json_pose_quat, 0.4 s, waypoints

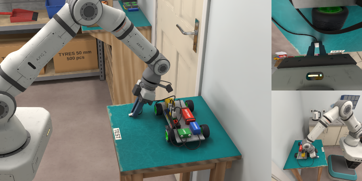R 486 247 16, -41 -12 -91, 26 -97 1, 15. Camera 527 -893 784, -3 86 -50, 100 3 -1
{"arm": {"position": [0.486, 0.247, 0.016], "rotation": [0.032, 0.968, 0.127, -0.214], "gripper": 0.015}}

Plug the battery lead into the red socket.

{"arm": {"position": [0.508, 0.220, 0.081], "rotation": [-0.028, 0.992, 0.125, 0.008], "gripper": 0.000}}
